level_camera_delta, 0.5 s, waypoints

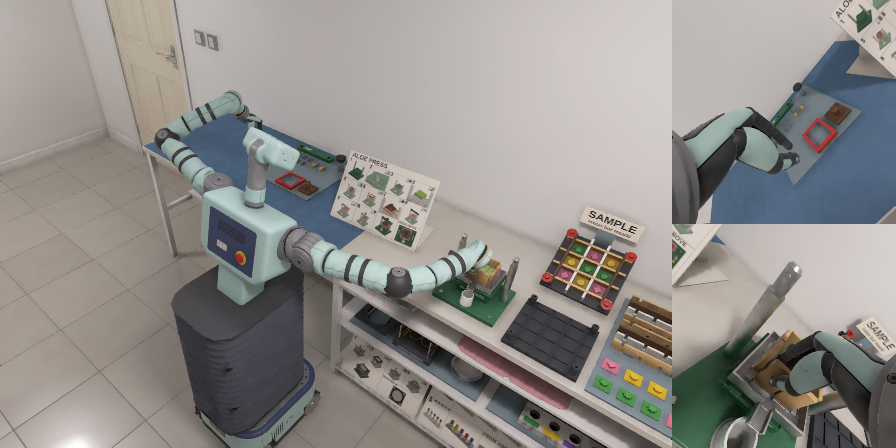R 515 1113 1206, -1 99 11, 60 -8 79, 3, tips 13 31 104, 21 47 105, 5 47 105. L -314 926 1816, 0 100 0, -71 0 -71, 1, tips 13 -29 104, 13 -49 105, 6 -37 62. Base. Camera 1240, 2 61 79, 100 -3 0

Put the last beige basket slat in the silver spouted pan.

R501504500499502501497t500515494i498493497m500493497 L500500500500500500499t500500500i500500500m500500500 B500500500
